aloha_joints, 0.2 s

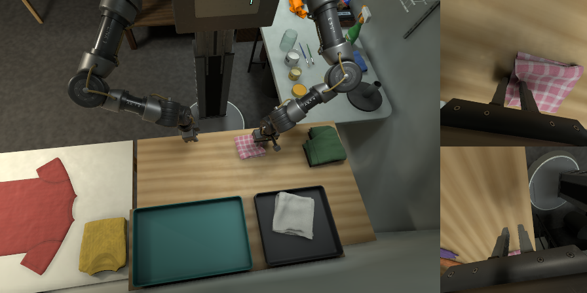R joints 62 35 -102 109 -55 -26 67, 385 -158 888, 1 24 -97, -100 4 0, 19. L joints 64 18 -114 85 -55 -21 -23, 430 150 815, 0 -1 -100, 2 -100 1, 26. Torso joints 914. Base. Camera 827 -165 1831, -37 11 -92, 16 99 5
[1.122, 0.309, -1.994, 1.486, -0.962, -0.370, -0.404, 0.23, 1.084, 0.604, -1.789, 1.904, -0.953, -0.454, 1.162, 0.18, 0.914, 0.000, 0.000, 0.000]

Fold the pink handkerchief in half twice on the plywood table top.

[1.118, 0.304, -1.994, 1.476, -0.960, -0.368, -0.408, 0.18, 1.085, 0.604, -1.788, 1.902, -0.954, -0.453, 1.162, 0.18, 0.914, 0.000, 0.000, 0.000]
